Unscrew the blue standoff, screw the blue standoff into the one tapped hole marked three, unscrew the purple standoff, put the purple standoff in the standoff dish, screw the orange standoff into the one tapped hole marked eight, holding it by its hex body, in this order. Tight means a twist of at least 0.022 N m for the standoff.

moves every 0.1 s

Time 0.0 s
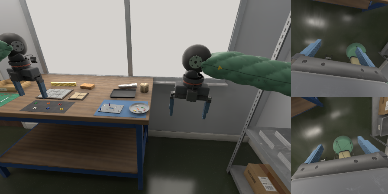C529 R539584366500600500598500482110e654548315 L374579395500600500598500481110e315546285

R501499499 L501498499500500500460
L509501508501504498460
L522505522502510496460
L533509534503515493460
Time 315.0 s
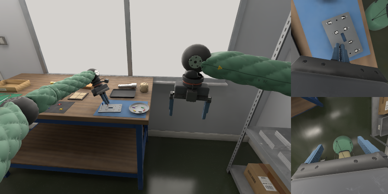C529 R539584365500600500598500481110e653548315 L433633470542587473446500416004e382577360

L502498499500500500509
L501498499
hold
L500497498e515500507
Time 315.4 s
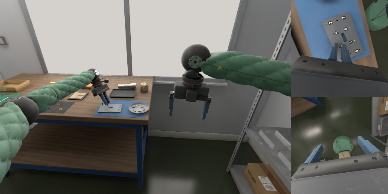C529 R539584365500600500598500482110e652548315 L433633470542586473446500416013e382577360

R501498498 L501497499500487500500e499498499
L501498499500466500500e474500488
L499498499500453500500
R500499498 L499498499500449500500e460497475
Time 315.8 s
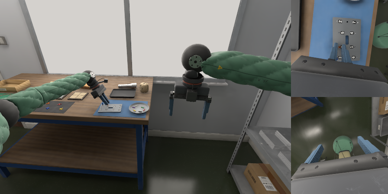C529 R539584365500600500598500482110e653548315 L433633470550587496492500400013e369575352

R500499499 L501497500500451500500e469478481
L501497501501454500500e477472486
R502499499 L501497500501460500500
L500499499500462499500e491486493
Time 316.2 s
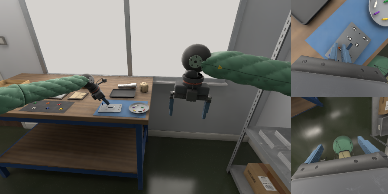C529 R539584366500600500598500482110e653548315 L433633471542587527554500416013e355565344

L499498499500464499500
L499497499500464500500
R501498499 L500497499500465500500
L501498499500465500500e512484509
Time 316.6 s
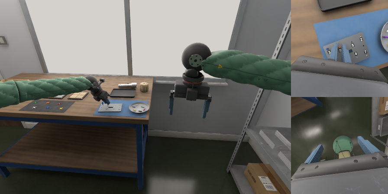C529 R539583366500600500598500482110e653547315 L433632471523587544589500454013e353557342

L500498499500466500500e517481513
L500497499500465501500
L500498499500463501500
L500499498500459500500
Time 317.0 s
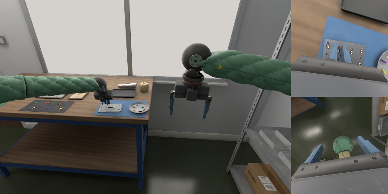C529 R539584366500600500598500482110e653547315 L432632471497587550600500505013e357551346

L500498499500456500500e534498524
L499498499500452500500
L501497498500446501500e551502532
L500498497500444501500
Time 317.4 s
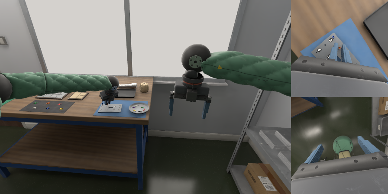C529 R539584366500600500598500482110e653548315 L432633471465587536571500570013e371550355

L501497497500442501500e560511532
L500499496500442500500
L501498497500443500500e560520526
L501499496500443500500
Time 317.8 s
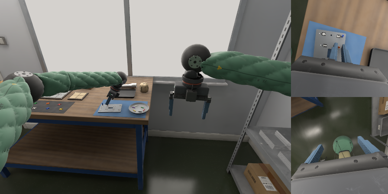C529 R539585365500600500598500482110e652548315 L431633471450587497495500600013e391554365

L502497496500446500487e557524521
L501499496500464500500e543519514
L501497498500486501500
hold
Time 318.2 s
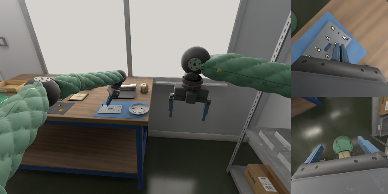C529 R538587365500600500598500482110e652548314 L432635470456587476453500588004e402561369

L500498498500503500500
L500498499500522500500
L500498500500543500500e482492494
L500498500500554500500
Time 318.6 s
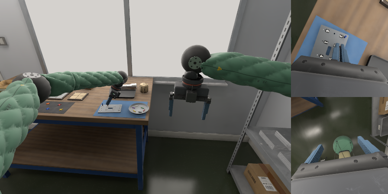C529 R538584365500600500598500482110e652547315 L432633470450586498494500600004e395555367

L500498500499555500500e467490486
L500498500499556500500
L500499500499557499500e460498481
L501498500499558499500
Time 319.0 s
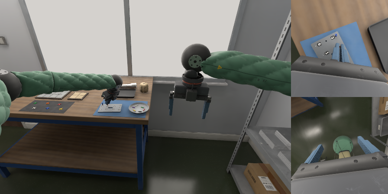C529 R539584365500600500598500482110e652548315 L432633471460587531561500579004e376550358

L501499499500557500500e462503478
L501499499500552500500e470503481
L501499499500546500500e479502486
L502499499500543500500
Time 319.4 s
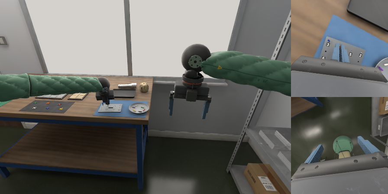C529 R539584366500600500598500482110e653548315 L433633471497586550600500505004e360549348

L501499499500539500500e489509493
L500499499500535500500
L500499499500534500500
L500499499500534500500
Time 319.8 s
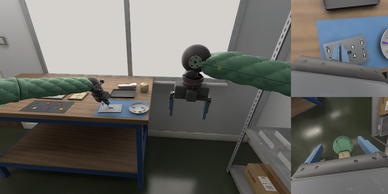C529 R539585366500600500598500482110e653548315 L433633471523586544589500454004e354553343

L501499500500533500500
Re497503503 L501499499500532500500e507531507
L501499499500534500500e510542507
L501499499500537500500e518550512
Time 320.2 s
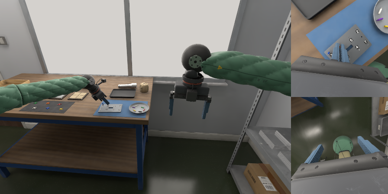C529 R539584366500600500598500482110e653547315 L433633471542587527555500417004e353564343

L501498499501538500500e526549517
L501499498501541500500e535540522
L500499498500544500500
L501499498500547500500
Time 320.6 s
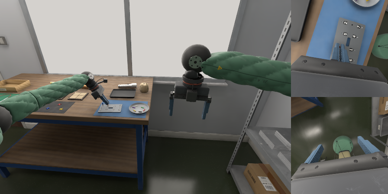C529 R539585366500600500598500482110e653548315 L433633470550586498496500400004e364579349

L502499498500549500500
L501499497500546500500
L502498498501528500500
L501498498501509500500
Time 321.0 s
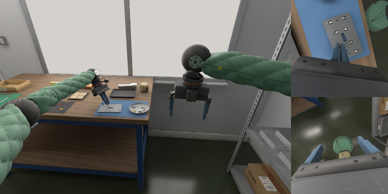C529 R539585365500600500598500481110e652548314 L433633470543586473446500416004e382579360

R499498498 L500498498
R500498498 L502498499
L502498499500500501500e518498509
L501498498
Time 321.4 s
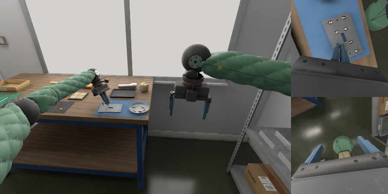C529 R539584365500600500598500482110e653548315 L433633470542586473446500416004e383578360

L501498498
L501498498500500500510
L501498498500500500509
hold
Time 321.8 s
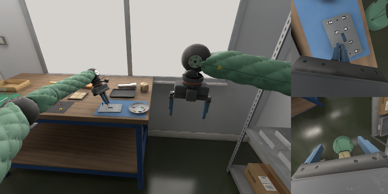C529 R539584365500600500598500482110e653548315 L433633470542587473446500416004e382577360

hold
hold
hold
L501498499500495500500
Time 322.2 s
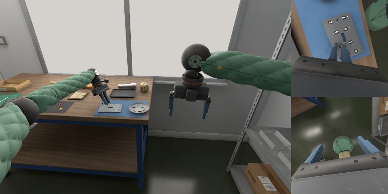C529 R539584365500600500598500482110e653548315 L433633470542586473447500415013e382577360

L501498500500477500500e487502492
L500498500501458500500e464501482
L499497499501451500500e457490476
L500497499500451500500e465479480
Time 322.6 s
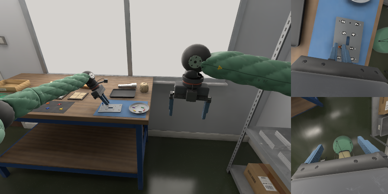C529 R539584365500600500598500481110e653548315 L433634470550587497493500400013e366575351

L501497500500455500500e476474486
L501498500501458500500e483472490
L500498500501461500500e490475494
R501499499 L499497500500462499500
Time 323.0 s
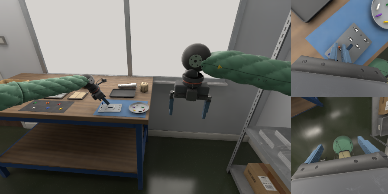C529 R539584366500600500598500482110e653547315 L433633471540587530559500419013e354561344

L500497499500465499500e502484502
L500498499500467500500
L500497499501467500500
L500499499500466500500
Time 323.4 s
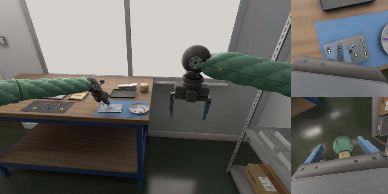C529 R539585366500600500598500482110e653548315 L433634471522586546590500457013e353554342

R501498499 L500498499500466500500e517490513
R500498499 L500497499500465500500
L500497498500462501500
L500498498500458501500e532496523
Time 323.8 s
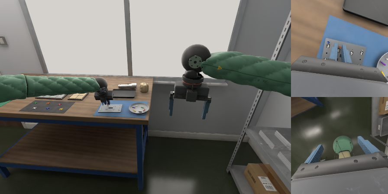C529 R539584366500600500598500482110e653548315 L433633471495587550600500509013e358550346

L500498499500455500500
L499498499500449500500e546500530
L500498497500445500500
L501498497500443501500e559506533
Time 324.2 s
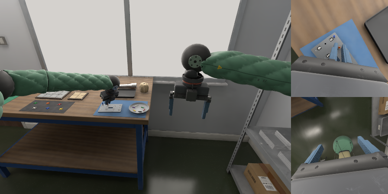C529 R539584366500600500598500482110e652548315 L432633471463587534567499575013e373548356

L500499497499442501500
L501497497500443500500
L501498496500443500500e559523525
L501498496500443500500e560524523
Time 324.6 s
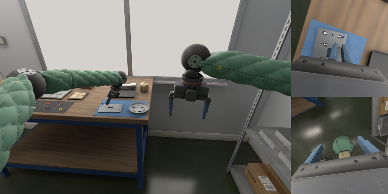C529 R538584365500600500598500482110e652547315 L431633470451587494489500599013e393552366

L502497497500451500487e553525518
L501498497500471501500
L500499497500491501500
hold
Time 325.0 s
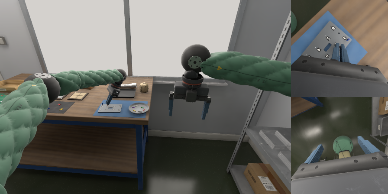C529 R538585365500600500598500482110e652548315 L432634470456586476453500588004e403557369

hold
hold
L500498499500507500500
R501499499 L500498500500528500500
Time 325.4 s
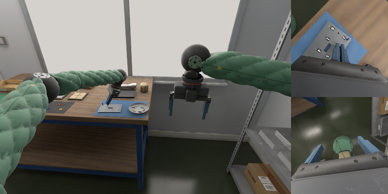C529 R538585365500600500598500482110e652548315 L432634470455586478457500590004e402557369

L500498500500547500500e477491492
L500498499500556500500e468486488
L500498499499556499500
L500498500499556499500e462495483
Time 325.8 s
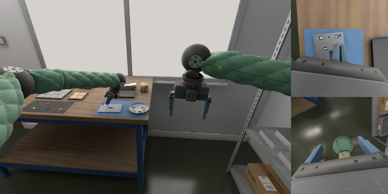C529 R539584365500600500598500482110e652548315 L432633471452586516531500595004e385549362

L500499500499556500500
L501498500500557500500e461501479
L501498499500555500500
L501499499500551500500e472501482
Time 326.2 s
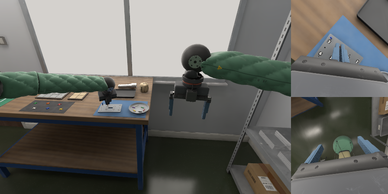C529 R539584366500600500598500482110e653548315 L432633471483586547594500533004e366548352

L502499499500546499500
L502499499500541500500e486508491
L501499499500537500500
L500499499500535500500
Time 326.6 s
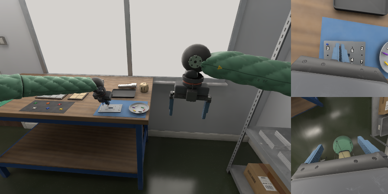C529 R539584366500600500598500482110e653548315 L433633471513586549597500474004e356549345

L500499499500535500500e498514500
L500499499500533500500
L501499499500533501500e504528505
Re497503503 L501499499500533500500e506540506
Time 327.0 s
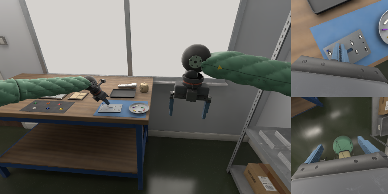C529 R539584366500600500598500482110e653548315 L433633471534587536572500431004e353556343

L501498499500535500500e512547510
L501498499500537500500e519548513
L501499498500540500500e528548517
L501499497500542499500e537538523
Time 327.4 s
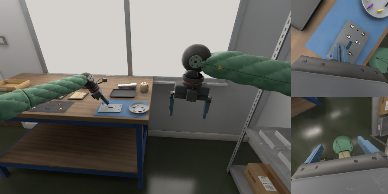C529 R539584366500600500598500482110e653548315 L433633471548587512524500403004e358573345

L501499497500545500500
L501499498501547500500
L501499498501550500500
L501498498501541500500e562497535
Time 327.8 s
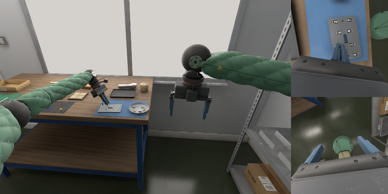C529 R539584366500600500598500482110e653548315 L433633470546586477456500410004e375579356

L502498499501522501500
L501498499501506501500
R499498498
R500498498
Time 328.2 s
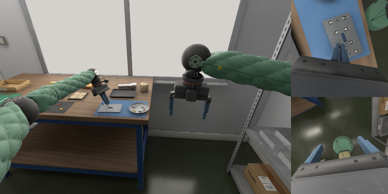C529 R539584365500600500598500481110e652548315 L433633470543586473446500416004e382577360

R501499499 L501498499500500501510
R501499499 L501498499500500500509
hold
hold
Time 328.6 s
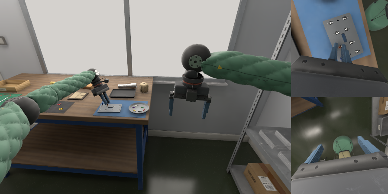C529 R539584365500600500598500481110e652548315 L433633470543586473446500416013e382577360

L501497498501490501500e501500501
L501498499501470501500
R501498498 L499498499500454500500e460503477
L499498499500449499500e459493476
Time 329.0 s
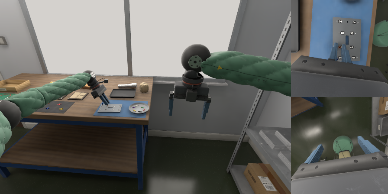C529 R539584365500600500598500482110e653548315 L433634470549587495490500401013e370576353

R501499499 L501496500501449500500e466474481
L502496500501453500500e476462486
R502499499 L501497500500459499500e487466492
L499499500500462499500
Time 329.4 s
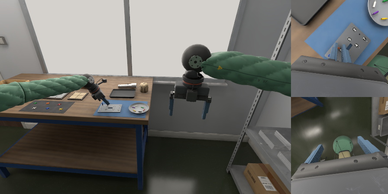C529 R539584366500600500598500482110e653547315 L434633471543587526553500415013e356561345

L497499499500464500500e498482498
R499498499 L498498499500465500500
R501499498 L501497499500466500500
L502498499500466500500
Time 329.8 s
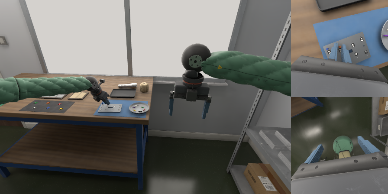C529 R539584366500600500598500482110e653548315 L433633471524587544588500452013e354553342

R502499499 L501497499500466500500
L500498498500466501500e520489515
L500498499500464501500
L500498499500461500500
